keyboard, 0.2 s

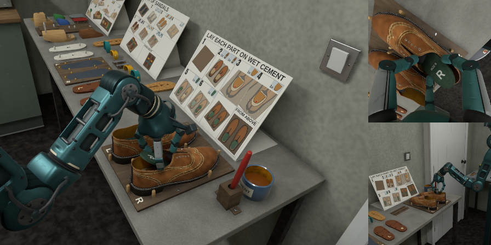R -16 518 568, 12 99 7, -83 14 -54, 57, tips 0 -36 152, 32 19 153, -32 19 153. Base. Camera 1521, 5 59 81, 100 -9 0

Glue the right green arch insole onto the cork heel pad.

> a1 r1 x6 thumb 0 -11 0 index 12 6 3 middle -12 6 3
